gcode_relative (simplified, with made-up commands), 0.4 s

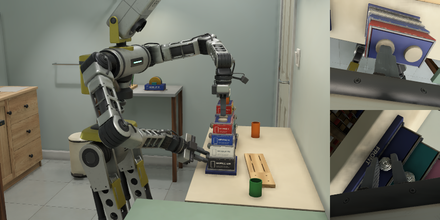R 404 1 37, 64 60 -47, -13 69 71, 22. L 466 39 217, 1 -1 -100, 19 -98 1, 0. Base. Camera 813 -1464 577, -36 91 -22, 93 37 -2

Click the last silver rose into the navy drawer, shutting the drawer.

T1 G91 G1 X-5.8 Y-1.1 Z0.0 A0.0 B-0.1 C-0.5 S37.5
T2 G91 G1 X0.2 Y-1.8 Z12.5 A0.0 B0.0 C0.0 S0.4
